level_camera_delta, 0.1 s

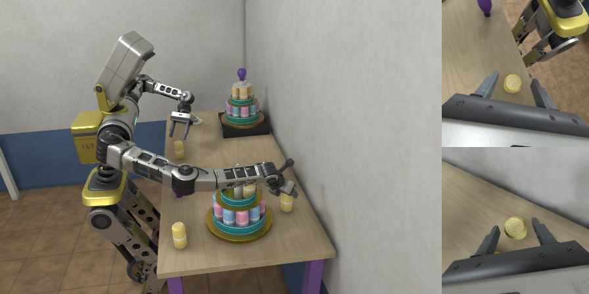R 223 815 1088, 43 76 48, 75 0 -66, 68. L -255 778 1539, -26 77 -59, -92 0 40, 68. Base. Camera 1707, -2 48 87, 100 5 0

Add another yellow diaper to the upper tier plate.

R500507500 L500500500 B500500500
